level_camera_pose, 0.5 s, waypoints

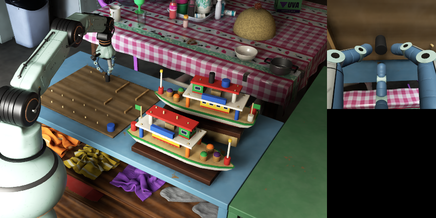R -250 1052 1827, 0 100 7, -45 -7 89, 35, tips 0 -26 147, 22 13 147, -22 13 147. Base. Camera 1124, 1 57 82, 100 -3 0
R437763707500600507455493589035t500500500i500500500m500500500 B500500500

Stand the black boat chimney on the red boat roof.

R437771707500600507455493589035i500499499m500499499
